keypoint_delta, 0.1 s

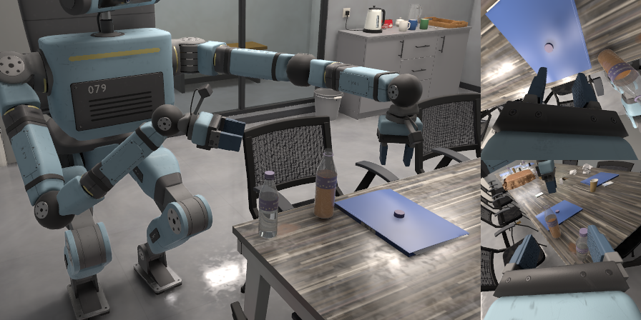R -5 411 1084, 98 19 -9, -9 0 -100, 83. L 383 472 1088, -1 100 0, -99 -1 14, 46. Camera 650, 0 40 92, 100 0 0

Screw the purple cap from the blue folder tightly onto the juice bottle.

R531510510498501504501501503 L520540504501500487502499510
